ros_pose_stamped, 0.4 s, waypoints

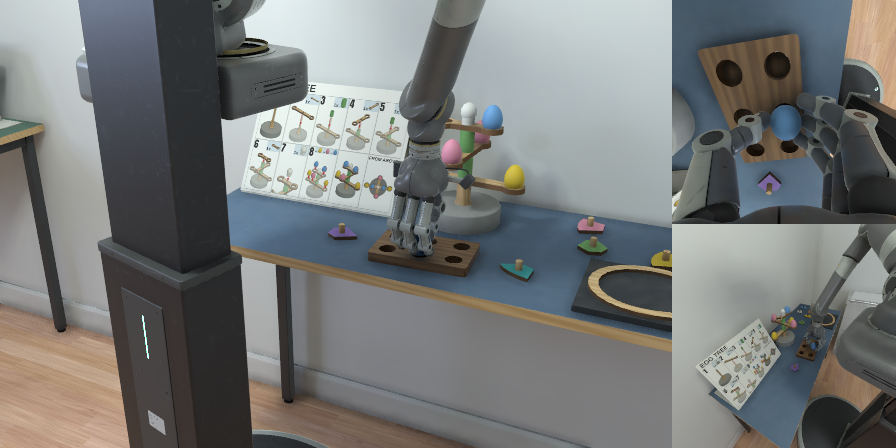R 390 -165 55, 0 0 -100, -99 -12 0, 39, tips 0 -30 175, 30 25 177, 0 32 179, -30 25 177. Base. Camera -738 -926 668, 69 61 -39, 66 -75 -1
pose: {position: {x: 0.3902, y: -0.1646, z: 0.0554}, orientation: {x: 0.750, y: -0.662, z: 0.000, w: 0.002}}
gripper: {position: 0.0385}
thumb: {thumb_x: 0.0000, thumb_y: -0.0297, thumb_z: 0.1753}
index: {index_x: 0.0303, index_y: 0.0247, index_z: 0.1773}
middle: {middle_x: 0.0000, middle_y: 0.0321, middle_z: 0.1785}
ring: {ring_x: -0.0303, ring_y: 0.0249, ring_z: 0.1774}
base: {forward: 0.0000, left: 0.0000, turn_left: 0.000}

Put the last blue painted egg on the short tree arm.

pose: {position: {x: 0.3986, y: -0.1520, z: 0.1361}, orientation: {x: 0.755, y: -0.656, z: -0.001, w: 0.002}}
gripper: {position: 0.0234}
thumb: {thumb_x: 0.0000, thumb_y: -0.0243, thumb_z: 0.1742}
index: {index_x: 0.0303, index_y: 0.0236, index_z: 0.1774}
middle: {middle_x: 0.0000, middle_y: 0.0247, middle_z: 0.1773}
ring: {ring_x: -0.0303, ring_y: 0.0232, ring_z: 0.1774}
base: {forward: 0.0001, left: 0.0000, turn_left: 0.000}
